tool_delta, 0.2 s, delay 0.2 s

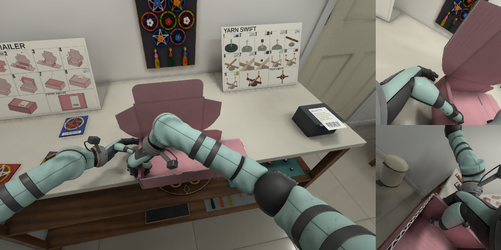R -144 509 278, 0 100 -1, -98 -1 -17, 6, tips 13 31 104, 18 49 104, 4 49 104. L -162 489 361, 95 30 7, 19 -39 -90, 81, tips 21 14 101, 18 -89 104, 4 -90 105. Base. Head 0 35. Camera 1317, 0 72 70, 100 0 0

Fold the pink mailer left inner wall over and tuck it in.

R501498472500500500502t500499500i500501500m500501500 L488517442499496503500t490493501i500499500m500500500 B500500500
